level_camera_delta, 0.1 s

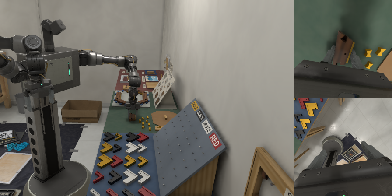R -489 471 1044, 0 100 0, -52 0 -85, 110. L -75 818 1658, 0 100 0, 100 0 4, 46. Base. Camera 1643, 2 37 93, 100 -5 0

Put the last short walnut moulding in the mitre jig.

R500500500 L498477509500501500492 B500500500
